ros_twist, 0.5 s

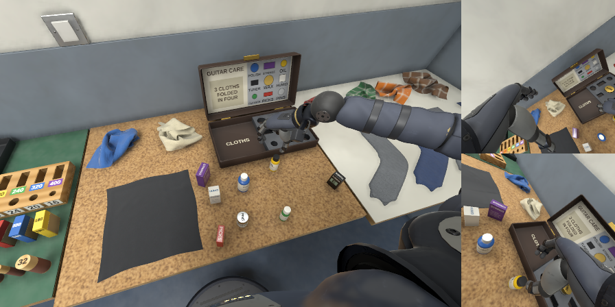R 490 -286 122, 0 0 -100, 83 56 0, 57, tips 15 11 124, 24 83 126, 7 83 125, -10 41 66, -21 39 60. L 500 -96 558, 0 0 -100, -100 0 0, 96, tips 15 12 123, 21 -106 124, 4 -106 125, -13 -107 122, -28 -104 102. Base. Head -18 52. Camera 122 -24 625, 59 -19 -79, -31 -95 0

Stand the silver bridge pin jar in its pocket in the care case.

right_twist: {linear: {x: -0.131, y: 0.125, z: -0.001}, angular: {x: 0.01, y: -0.01, z: 0.66}}
right_gripper: {position: 0.055}
right_thumb: {thumb_x: 0.001, thumb_y: -0.002, thumb_z: 0.000}
right_index: {index_x: 0.002, index_y: 0.000, index_z: 0.000}
right_middle: {middle_x: 0.000, middle_y: 0.000, middle_z: 0.000}
right_ring: {ring_x: 0.000, ring_y: -0.002, ring_z: 0.000}
right_little: {little_x: 0.001, little_y: 0.000, little_z: 0.001}
left_twist: {linear: {x: 0.000, y: 0.000, z: 0.000}, angular: {x: 0.00, y: 0.00, z: 0.00}}
left_gripper: {position: 0.096}
left_thumb: {thumb_x: 0.000, thumb_y: 0.000, thumb_z: 0.000}
left_index: {index_x: 0.000, index_y: 0.000, index_z: 0.000}
left_middle: {middle_x: 0.000, middle_y: 0.000, middle_z: 0.000}
left_ring: {ring_x: 0.000, ring_y: 0.000, ring_z: 0.000}
left_little: {little_x: 0.000, little_y: 0.000, little_z: 0.000}
cmd_vel: {linear: {x: 0.000, y: 0.000}, angular: {z: 0.000}}
head: {pan: 0.00, tilt: 0.00}
